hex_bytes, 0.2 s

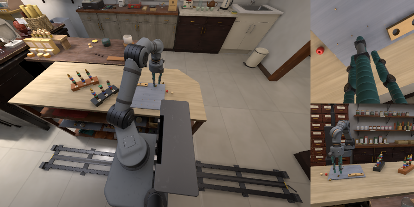R 5 607 658, 0 100 1, -99 0 -12, 42. Camera 661, 0 81 59, 100 0 0

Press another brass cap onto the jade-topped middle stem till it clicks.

8017FF800800800800ABC
